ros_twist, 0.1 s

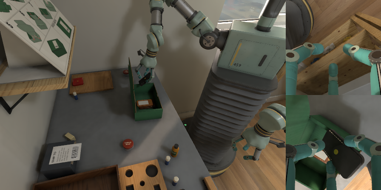R 272 -503 135, 10 -17 -98, -58 79 -20, 45, tips 0 -25 144, 30 12 146, -31 12 146. L 448 81 33, 5 -5 -100, 85 53 2, 39, tips 0 28 147, 24 -14 146, -24 -14 147. Base. Camera 977 -180 696, -67 -31 -67, -44 90 2

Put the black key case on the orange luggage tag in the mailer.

right_twist: {linear: {x: 0.177, y: 0.092, z: -0.061}, angular: {x: -0.42, y: -0.30, z: 0.01}}
right_gripper: {position: 0.030}
right_thumb: {thumb_x: 0.000, thumb_y: 0.000, thumb_z: 0.000}
right_index: {index_x: 0.000, index_y: 0.000, index_z: 0.000}
right_middle: {middle_x: 0.000, middle_y: 0.000, middle_z: 0.000}
left_twist: {linear: {x: 0.000, y: 0.000, z: 0.000}, angular: {x: 0.00, y: 0.00, z: 0.00}}
left_gripper: {position: 0.040}
left_thumb: {thumb_x: 0.000, thumb_y: 0.000, thumb_z: 0.000}
left_index: {index_x: 0.000, index_y: 0.000, index_z: 0.000}
left_middle: {middle_x: 0.000, middle_y: 0.000, middle_z: 0.000}
cmd_vel: {linear: {x: 0.000, y: 0.000}, angular: {z: 0.00}}
